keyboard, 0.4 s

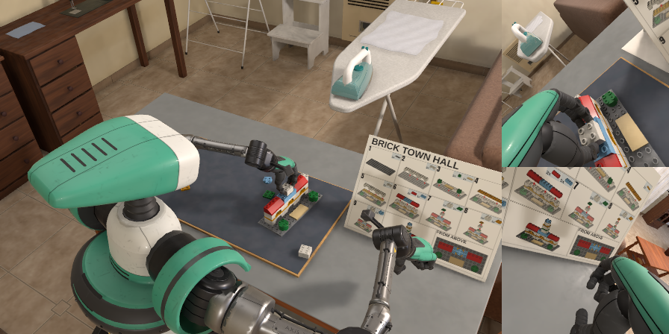R 334 1046 807, 0 100 1, 88 -1 48, 19, tips 17 23 106, 17 70 108, 6 43 74, -10 40 66, -21 39 60. L 30 1042 1140, 2 100 0, -66 1 -75, 26, tips 15 -26 124, 24 -67 126, 6 -67 126, -10 -43 56, -22 -42 51. Base. Camera 1148, -5 64 77, 100 8 0

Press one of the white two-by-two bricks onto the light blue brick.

L> f7 x15 thumb 0 -8 -4 index -1 4 -2 middle 0 4 -2
